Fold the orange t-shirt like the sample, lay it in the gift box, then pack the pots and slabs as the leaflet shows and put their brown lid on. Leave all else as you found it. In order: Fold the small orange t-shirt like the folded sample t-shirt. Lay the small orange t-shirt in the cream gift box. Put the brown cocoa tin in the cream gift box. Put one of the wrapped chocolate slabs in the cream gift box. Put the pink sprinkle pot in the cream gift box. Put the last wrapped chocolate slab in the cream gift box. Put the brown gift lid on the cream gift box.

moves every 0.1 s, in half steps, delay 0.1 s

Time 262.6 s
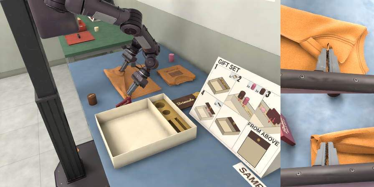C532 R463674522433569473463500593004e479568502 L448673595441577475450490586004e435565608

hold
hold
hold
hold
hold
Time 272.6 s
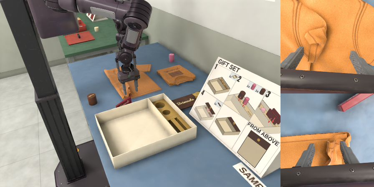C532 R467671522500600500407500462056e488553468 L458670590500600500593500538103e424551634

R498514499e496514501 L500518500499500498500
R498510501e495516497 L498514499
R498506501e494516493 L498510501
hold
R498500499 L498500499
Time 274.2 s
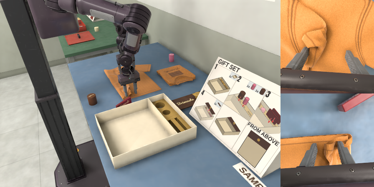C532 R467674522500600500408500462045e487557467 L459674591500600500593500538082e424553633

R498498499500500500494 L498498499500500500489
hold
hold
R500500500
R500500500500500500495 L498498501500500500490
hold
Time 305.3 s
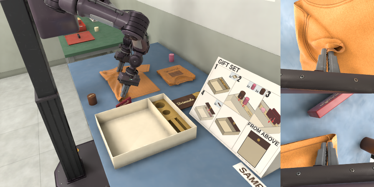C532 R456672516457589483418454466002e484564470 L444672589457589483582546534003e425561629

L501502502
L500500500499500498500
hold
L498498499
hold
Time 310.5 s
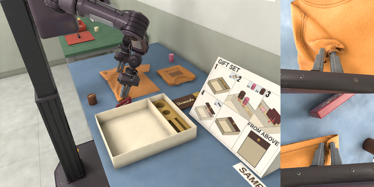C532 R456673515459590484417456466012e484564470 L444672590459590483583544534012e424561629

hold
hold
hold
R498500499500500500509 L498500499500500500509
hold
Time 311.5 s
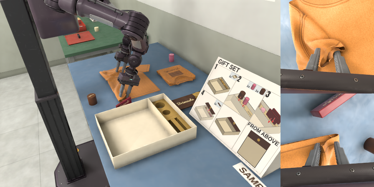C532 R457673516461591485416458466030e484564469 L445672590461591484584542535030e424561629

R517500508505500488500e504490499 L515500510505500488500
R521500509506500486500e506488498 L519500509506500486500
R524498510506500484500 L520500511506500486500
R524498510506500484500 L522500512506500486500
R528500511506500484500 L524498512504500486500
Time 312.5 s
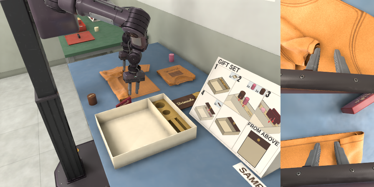C532 R471673522487599495408486463030e485560466 L458673596485599494591517538030e422557634

R531484514504500491500 L529486513505500488500
R531478514502500493500 L526480511504500491500
R533472514504500491500 L526474511504500491500
R532468516504500491500 L526468509504500491500
R527468515502500493500 L524466510504500491500
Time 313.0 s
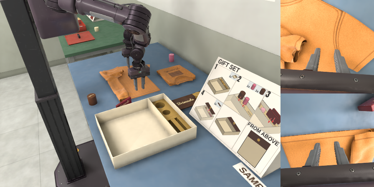C532 R481667526496600498407496462030e487556466 L467667600495600498592505538030e422553636

R526470511502500493500 L519468509504500493500
R519476507503500495500 L514474506503500495500
R512482507 L509482504501500496500
R505490503499500498500 L504490501
hold
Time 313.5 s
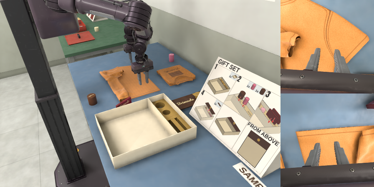C532 R486661529499600500407500462030e487553465 L471661602500600500592500538030e421550638

hold
hold
R504498501502500499503e502494508 L505500505500500500503
R512500505 L513500511
R519500509 L521500515
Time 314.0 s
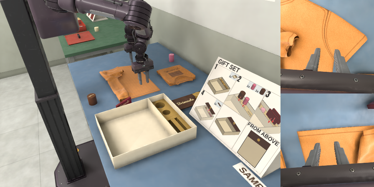C532 R488661529500600500407500462031e488552466 L473661603500600500592500538033e422550637

R524502510 L528502519
R528504511 L536504523
R530508510 L536508523
R527510509 L533510522502500499500
R525512508 L528512519
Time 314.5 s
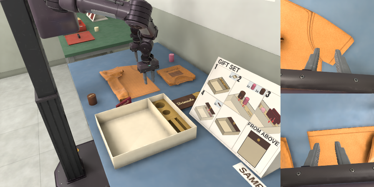C532 R496663532500600500407500462033e488553470 L483663609499600500592500538033e426551632

R521514507 L523514516
R516516506 L521516515
R514520504 L518518514
R513524503 L513524511
R509528502 L510530507
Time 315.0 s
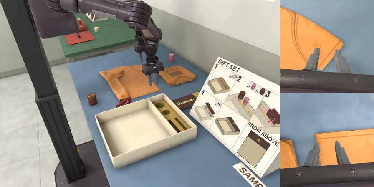C532 R501669533500600500407500462033e488556474 L489669613500600500592500538033e430555626

R506530500 L508530506
R504526499 L503524503
R502516499 L500516500
R499508498 L498508501
hold
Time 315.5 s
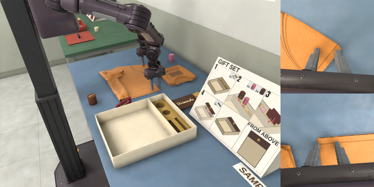C532 R503675534500600500407500462033e487559476 L491675614500600500592500538033e431559621

hold
hold
R498500499 L496500501
R495506497 L496506499
L496510499
hold
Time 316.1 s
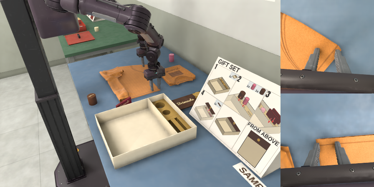C532 R502676533500600500407500462033e486560476 L491677614500600500592500538033e431561620

R499498498
R499502498 L496500499
R498504501 L496502499
R498504501 L496504499500502500500
R498504499
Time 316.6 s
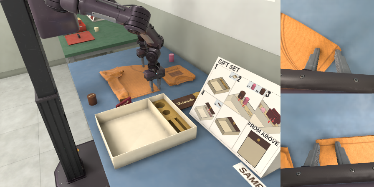C532 R502677533500600500407500462033e486560477 L491677614500600500593500538033e431561620

hold
R498504499498500501496 L496504499500500500496
hold
L496506499
R498506501
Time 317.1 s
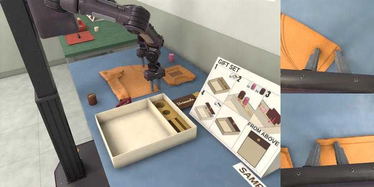C532 R502677533500600500407500462029e486560478 L491677614500600500593500538030e431561619

hold
R498504499
R498504499502500499496 L495504497500500500496
hold
R498502501 L493506498
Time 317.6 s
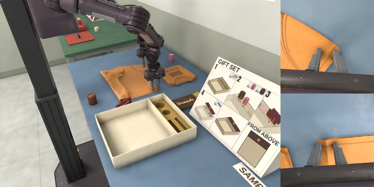C532 R502677533500600500407500462025e486560477 L491677614501600501593499538026e431561619

hold
R498504501500500500496 L494506500498500501496
hold
L496504499
hold
R498504499499500498497 L496506499501500502496
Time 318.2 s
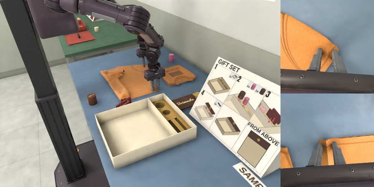C532 R502677533500600500407500462021e486560478 L491677614501600500593500538022e431561620

R498504499499500498497
hold
L494504500
hold
hold
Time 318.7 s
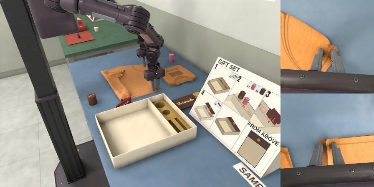C532 R502677533500600500407500462019e486560478 L491677614500600500593500538018e432561619

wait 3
L494506500
hold
hold
L494504500
hold
hold
L493506498
hold
L494504500
hold
hold
L493506498
hold
hold
L494504500
hold
L494506500
hold
hold
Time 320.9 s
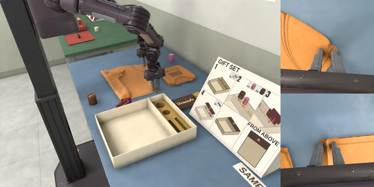C532 R502677533500600500407500462019e486560478 L491677614500600500593500538018e431561619

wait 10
L494504500
hold
L494506500
hold
hold
hold
hold
hold
hold
hold
hold
hold
R498504499500500500496 L494504500500500500496
hold
R498504499500500500496 L494506500
hold
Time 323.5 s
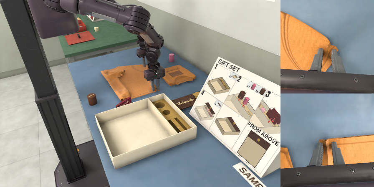C532 R502677533500600500407500462015e486560478 L491677614501600500593500538018e431561620

hold
hold
R500504500500500500496 L494506500501500502496
hold
hold
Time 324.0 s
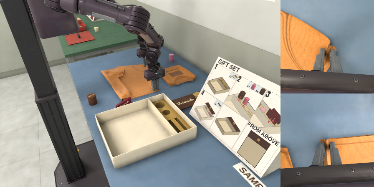C532 R502677533500600500407499462011e486560478 L491677614500600500593500538011e431561619

R498504499
R498504499501500498497 L493506498500500500497
hold
R498506499500500500500
hold
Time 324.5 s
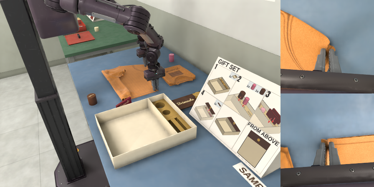C532 R502677533500600500407500462007e486560477 L491677614501600500593499538007e431561620

R498506499500500500497 L494506500500502500497
hold
L496506499501500502503
hold
L496506499500500500495
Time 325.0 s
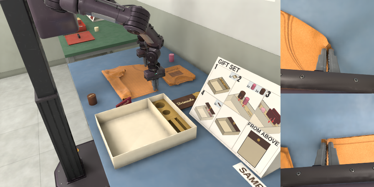C532 R502677533500600500407500462004e486560477 L491677614500600500593500538004e431561619

R498506499500500500490
hold
hold
L494504500
hold
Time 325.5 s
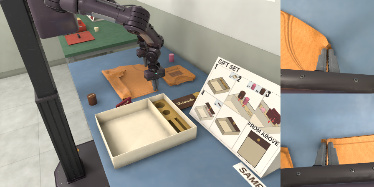C532 R502677533500600500407500462003e486560477 L491677614501600500593499538003e431561620

R498504499
hold
R498506499
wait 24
R498504499 L493498498
R498500499 L493492498
R498496499501498498500 L494482500
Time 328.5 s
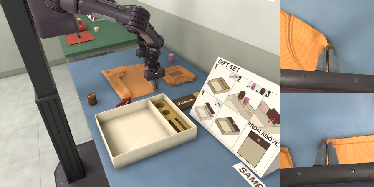C532 R502677533500600500407500462003e486560477 L490677614500600500593499537003e431561620

R498492499501498496500 L493472498501500498500
R495488497501500496500 L491464496
R495486497501500496500 L486464496501500498500
R498486499503500495500 L486464496501500496500
R496488499503500495500 L486466494501500496500
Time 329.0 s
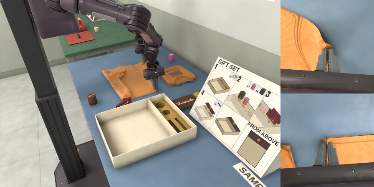C532 R502674533503600501408503462003e487559475 L488669613502600501593497537003e428556627

R495488497503500495500 L484466494503500495500
R493488498502500493500 L481466493503500495500
R493488498502500493500 L479466491502500493500
R491488496502500493500 L479466491502500493500
R491490496502500493500 L476470490503500495500
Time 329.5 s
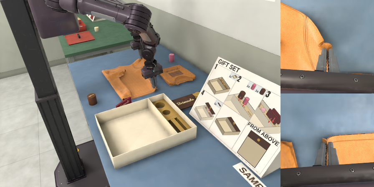C532 R501671532509600503408510462003e487557470 L484659611509600504592491537003e421549638

R491492496503500495500 L474474489503500495500
R493492496503500495500 L474478489502500493500
R493492496504500493500 L474480489502500493500
R491494496504500493500 L472482489502500493500e485488514
R488494495502500493500 L470484488502500493500
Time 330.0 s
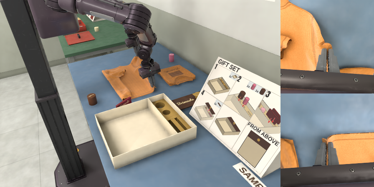C532 R499669532514599506409516462003e486556467 L478653609514599506592485537003e416547642

R488494495502500493500 L468484488502500493500
R488494495504500491500 L467484486502500493500
R488496495504500491500 L465486487502500493500
R488496495504500493500 L465488487504500493500
R488496495502500493500 L465492487504500493500
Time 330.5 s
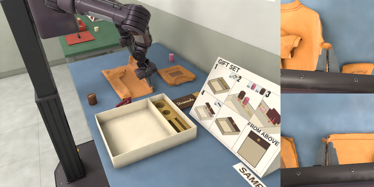C532 R496668531521597509410523463003e486556463 L469649605520598508590478537003e410545647

R488496495502500493500 L465494485502500493500
R488498495504500493500 L465496487502500493500
R490500494504500491500 L467500486504500493500
R491500496504500491500 L467504484504500491500e491500505
R491500496504500491500 L467506484504500491500e490504503
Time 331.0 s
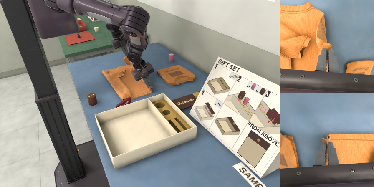C532 R494668530528595511412530463003e485557460 L460649602527596511589471536003e405545650

R490502494504500491500 L467508486504500491500
R490502494504500491500 L465512487504500491500
R491502496504500491500 L467512486504500491500
R491504496504500491500 L467514486504500491500
R491504496506500490500 L470516488504500491500
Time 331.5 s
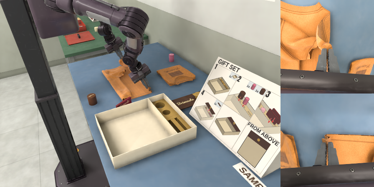C532 R491669529537592515415540465003e484558458 L450652598536592515585461535003e400548651

R491504496506500490500 L471516487504500491500
R493504496504500493500 L474516489504500491500
R495504495502500493500 L476518488502500493500
R495504497502500493500 L478522489502500493500e495516497
R493506498504500493500 L479526491502500493500e491520498
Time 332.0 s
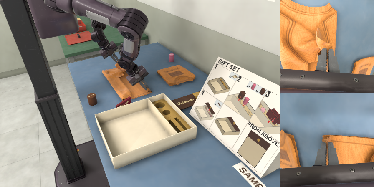C532 R490670528543589517418547466003e483559457 L444658595542589517582454534003e399552651

R493506498504500493500 L477528492502500493500e498520494
R495506497502500493500 L479528491504502493500e508518492
R495506497502500493500e496508499 L483526492502500493500e511518489
R497506497503500495500e492512494 L486524496502500493500e511518489
R497504497501500496500e494510493 L488520495e508516492
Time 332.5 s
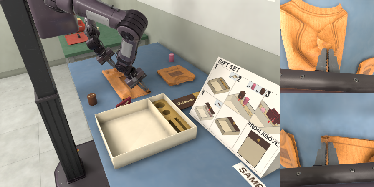C532 R489672527548586519421552468003e482560457 L439665593547586519580449532003e400557648

R498502499e495508495 L493512496501500498500e505512495
R498500499501500498500e497506497 L496506499
hold
hold
hold
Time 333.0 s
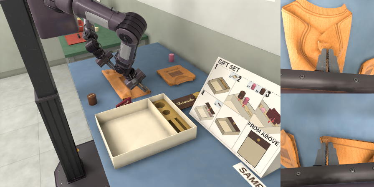C532 R488673527549585520422553468003e482562456 L438667593548585520579448532003e401559647

hold
hold
hold
L499500496
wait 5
R498500499499500504500 L496502499499500502500
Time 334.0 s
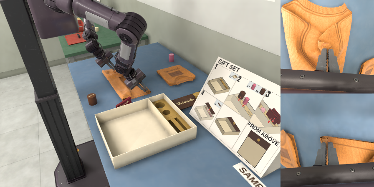C532 R488673527549585520422553468003e482562456 L438667593548585520579448532003e401559647

R498500499498500507500 L496506499497500505500e469512507
R498500499496500509500 L494508500498500507500e463514508
R498500499498500509512 L494506500498500507512e468512505
R498500499499500504500 L496504501e480506503
hold
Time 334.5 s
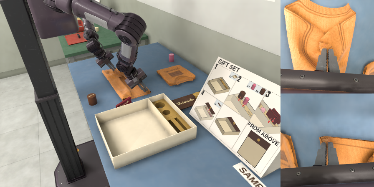C532 R488673527543588518418547467003e481561455 L438669593544588518582453533003e394562649

hold
hold
hold
R498498499500500500512 L498498499500500500513
hold
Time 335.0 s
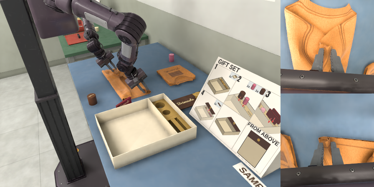C532 R488673527543588518418547467022e481562455 L438669593544588518582453533022e394562649

hold
hold
R499500498500500500513 L498500499500500500512
hold
hold
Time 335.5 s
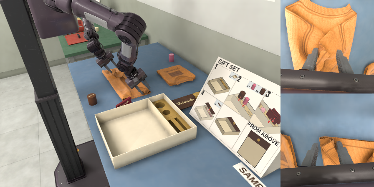C532 R488673527543588518418547467040e481562455 L438669593543588518582453533040e394562649

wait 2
R498498499499500502500 L498498499498500501500
R496500499497500505500 L495500497497500503500
R494500500498500507500 L495502495498500507500
R491500496496500509500 L493502496496500509500
R488500495495500512500 L491502496495500512500
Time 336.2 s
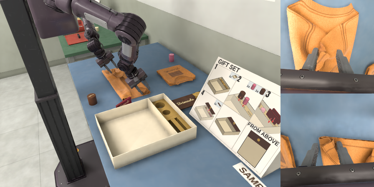C532 R488673527540590517417544466040e481562454 L437669592541590517583456534040e392563649

R484502494494500514500 L488502493495500512500
R484502494494500514500 L486502494495500512500
R482500495494500514500 L486502494494500514500
R479500493494500514500 L485502492494500514500
R477500492494500514500 L483500492496500514500
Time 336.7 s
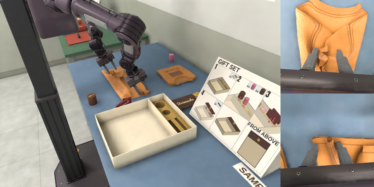C532 R483674525527596511411529464040e481563455 L434670591529595511588469536040e387566649

R474500491494500514500 L481500491496500514500
R470500488494500514500 L480500489496500514500
R467498486494500514500 L478500488496500514500
R465498487494500514500 L476500488493500512500
R466498489494500514500 L474500489493500512500
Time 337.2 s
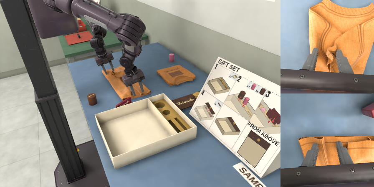C532 R477674523515599506409516463040e480563455 L429670588517598507591481537040e388567648

R468496490496500514500 L474500489496500514500
R473488493496500509500 L478496489495500512500
R478480496498500507500 L479492493496500509500
R479470500497500505500 L479480500496500509500
R480462502497500505500 L480470503498500507500
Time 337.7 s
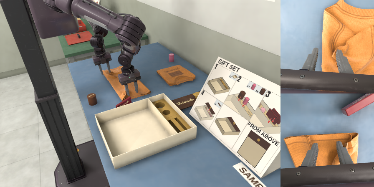C532 R469671521504600502407504462040e481563455 L423669586505600502592494538040e388568648

R481458507497500505500 L483464507497500505500
R485460506497500505500e511484511 L486466508499500504500
R489468505 L490472507499500504500
R492478502 L493480504
R496488501 L496488501
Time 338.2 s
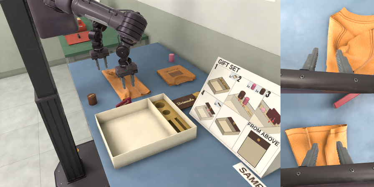C532 R465661522501600500407501462040e482560457 L419661588501600500593499538040e386564650

hold
hold
hold
hold
B500502500
B500509499
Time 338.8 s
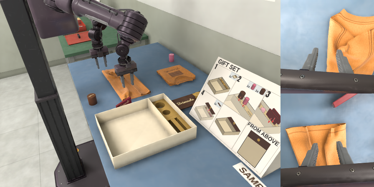C532 R465660522500600500407501462040e483560457 L419660588501600500593499538040e386564650

B501522498
B501535496
R494496510498500501500 L493502510498500501500 B501542495
L493502510 B501540495
B501530497
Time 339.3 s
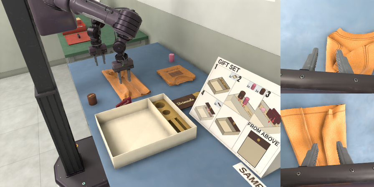C532 R458660539500600500407500463040e475560472 L413660605500600500593500537040e381563667

B500515498
R504502484
hold
hold
hold
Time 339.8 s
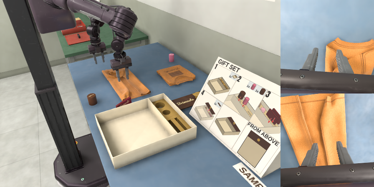C532 R457660539500600500407500464040e473560474 L413660605500600500593500536040e381564670

hold
hold
hold
hold
hold
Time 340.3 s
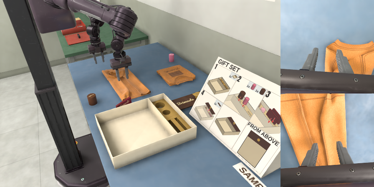C532 R456660542500600500407500464040e474560475 L412660608500600500593500536040e380564670

hold
Le496506499
Le487512497
Le482516495
R496498501 L500500500500502500500
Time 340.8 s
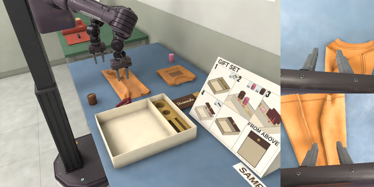C532 R457660541500600500407500464040e473560475 L412660607500600500593500536040e379565670

R493500506500504500500 L504500501500506500500
R493498510500506500500 L511498503500510500500
R488498518500510500500 L516498506500516500500
R484498523500512500500 L523498508500522500500
R481496528500514500500 L526498509500526500500
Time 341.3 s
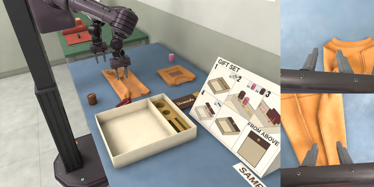C532 R454660545500600500404500471040e474562479 L416660609500600500597500524040e379565669

R480496533500516500500 L527496509500530500500
R480498531500518500500 L528498511502530499500
R480498531500518500500 L527498509502530499500
R480496531499516498500 L525498508500530500500
R480498533499516498500 L525498508500530500500
